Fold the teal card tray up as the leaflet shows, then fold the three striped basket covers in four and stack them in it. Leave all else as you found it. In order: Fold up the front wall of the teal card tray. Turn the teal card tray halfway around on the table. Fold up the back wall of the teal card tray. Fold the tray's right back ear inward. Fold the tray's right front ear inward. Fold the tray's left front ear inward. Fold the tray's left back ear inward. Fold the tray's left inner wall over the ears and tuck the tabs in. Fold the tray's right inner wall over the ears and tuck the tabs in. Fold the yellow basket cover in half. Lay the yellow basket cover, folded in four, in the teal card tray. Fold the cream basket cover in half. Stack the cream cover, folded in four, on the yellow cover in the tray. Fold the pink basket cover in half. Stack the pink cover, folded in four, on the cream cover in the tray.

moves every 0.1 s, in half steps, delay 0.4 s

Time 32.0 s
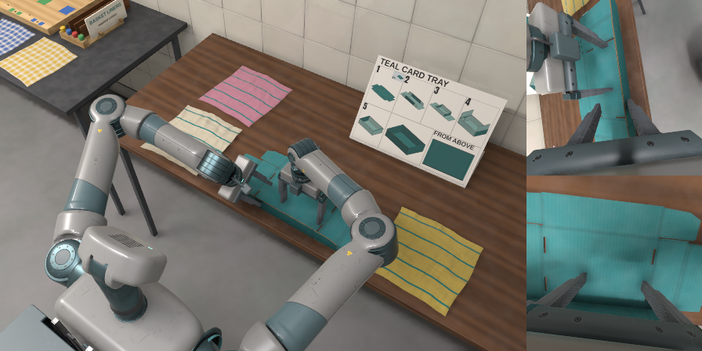C550 R514809480500600500578500437127e549731403 L486794488546584529449552431061e381727508

L519512520
L515512515
hold
hold
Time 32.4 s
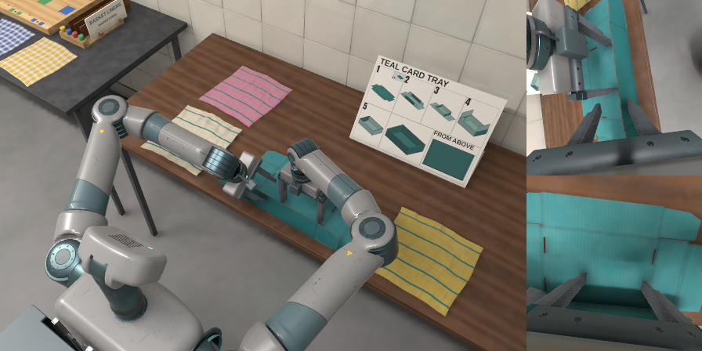C550 R514809480500600500578500437127e549731403 L489794492546584529449552431061e382728508

L504502501
hold
hold
L496498491493500505500
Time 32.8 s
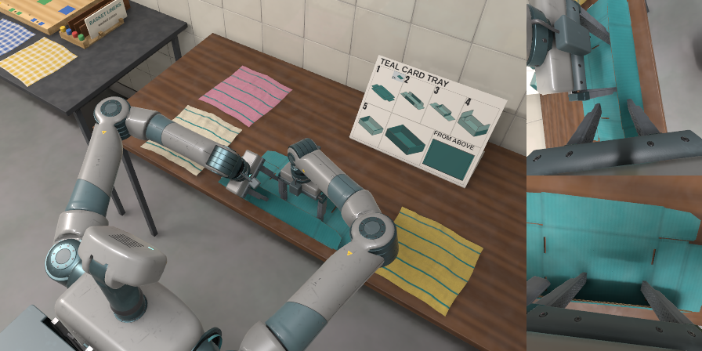C550 R514809480500600500578500437127e549731403 L491796494546584529450552431061e383729508

L485494481484500511500
L477496471474500520500
L471504468471500523500
L470512466469498527500
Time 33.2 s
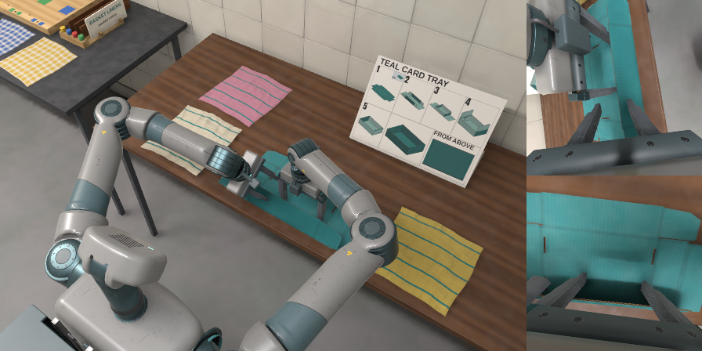C550 R514809480500600500578500437127e549731403 L491796494546584529450552431061e383729508

L470522466469498527500e519500497
L472528466471498527500
L475530471475500524500
L483522481483500515500
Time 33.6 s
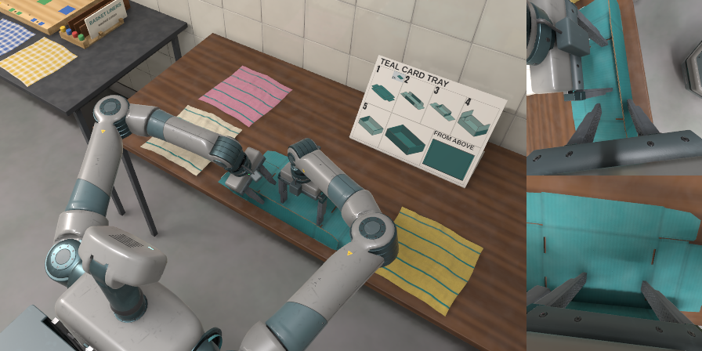C550 R514809480500600500578500437127e549731403 L487796490537592516445535425060e383727508

hold
hold
hold
hold
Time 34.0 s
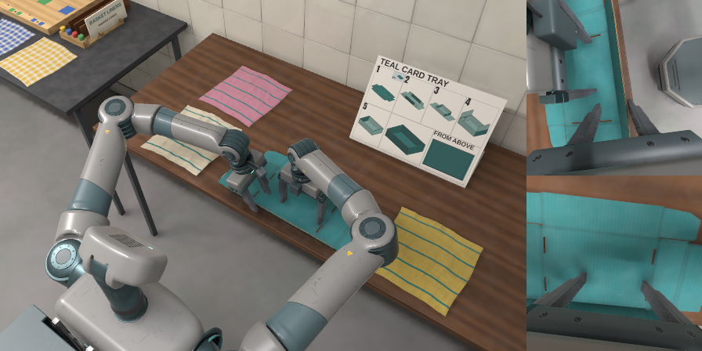C550 R514809480500600500578500437127e549731403 L483800485523597502442515420060e386728507

R502492498498496500500
R507478507
R520476524500494500500
R529480540500492500500
R528496536
R520502524
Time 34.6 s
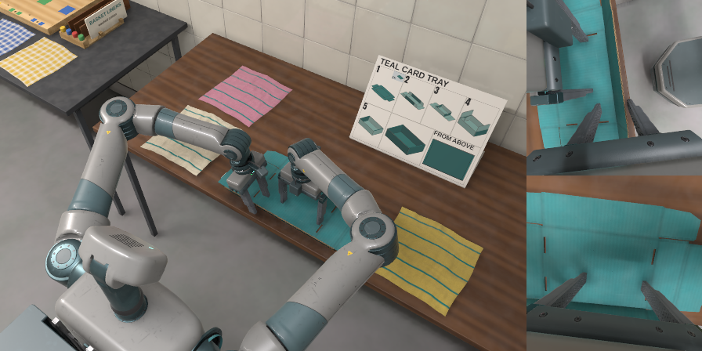C550 R514809480500600500578500437128e549731403 L482802484521598498442511419060e387729507

hold
hold
R500498498
hold
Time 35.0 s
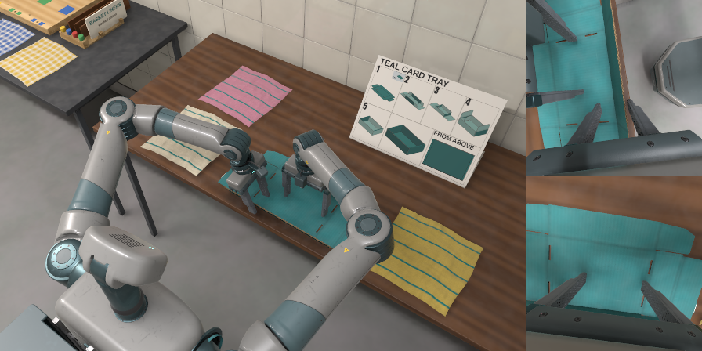C550 R518806485499600499580500440128e546731405 L482802484521598498442511419060e387729507

R500500498
hold
hold
R498504498 L508480510510502492500
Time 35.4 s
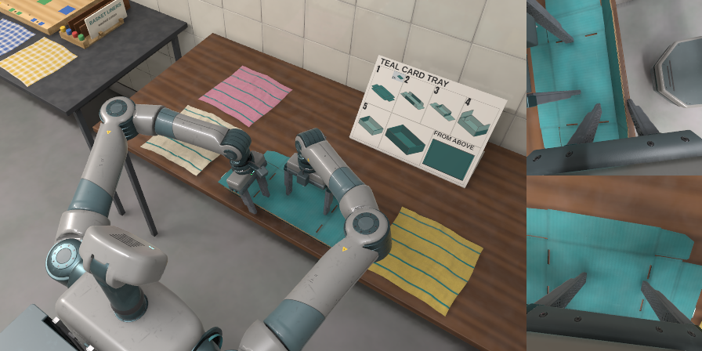C550 R520807487500600499581500441128e546732406 L482802484521598498442511419060e387729507

R498512498 L514462523517502485500
R498518498 L521458530520502479500
R498520498500500498500 L523468531516502481500
R500516498 L525482531511502486500
R500512498 L524494533
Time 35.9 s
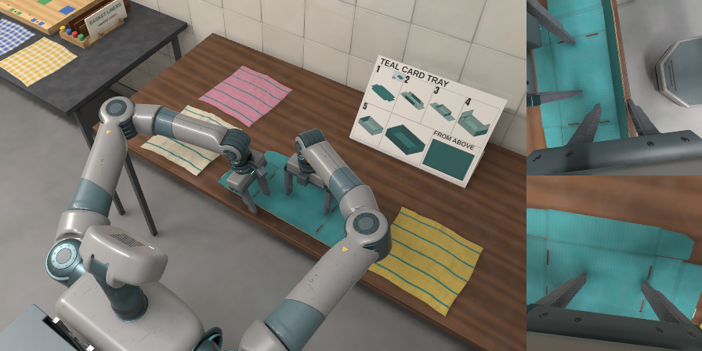C550 R520807487500600499581500441128e546732406 L483800485523597500442514420060e386729507

L524504533
L523512529
L522516526
L518520524
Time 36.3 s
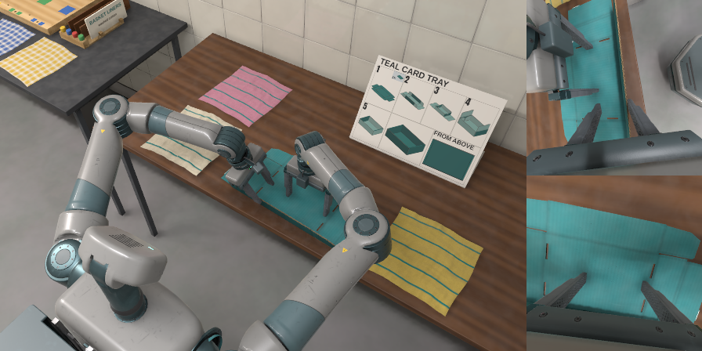C550 R520809487500600500581500441128e546733406 L487795491533594509443527423061e383727507

L516524521e514512501
L513526519
L510526514
L508526510
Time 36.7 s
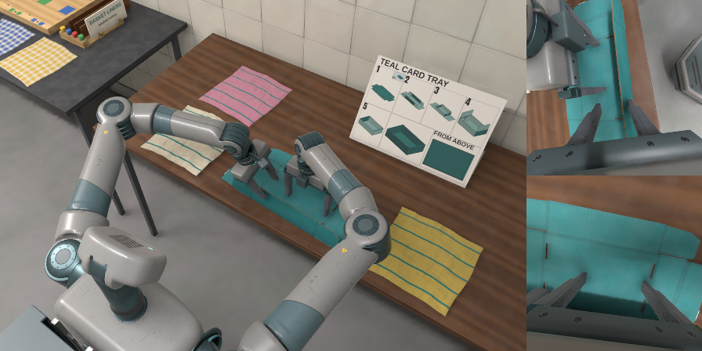C550 R520809487500600500581500441128e546733406 L490797496533594509443527423061e385729508

L507526507
L505528507
hold
L503526505
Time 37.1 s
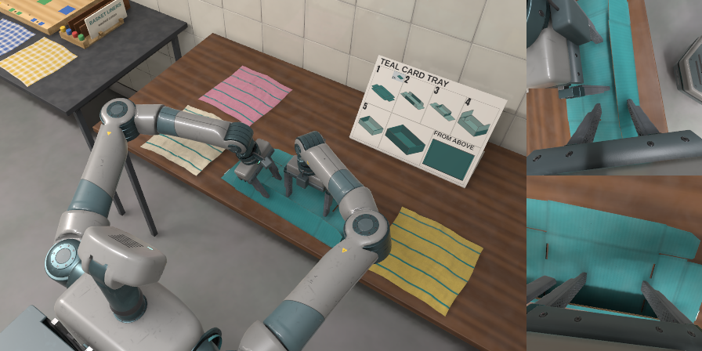C550 R520809487500600500581500441128e546733406 L492800498533594509443527423061e387730508

hold
hold
hold
hold
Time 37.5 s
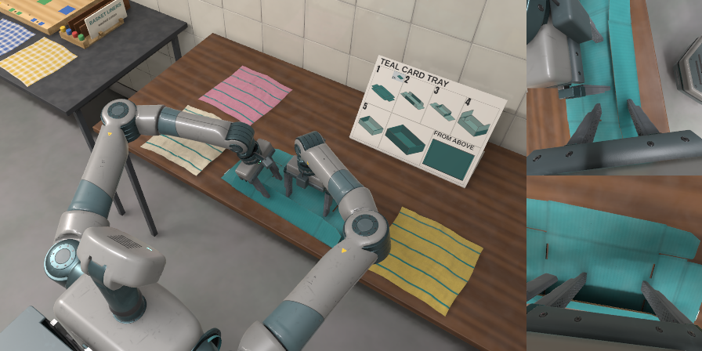C550 R520809487500600500581500441128e546733406 L493800499533594508443527423060e388731508

hold
L497504495
L490488488502500500500
L480478474497500504500
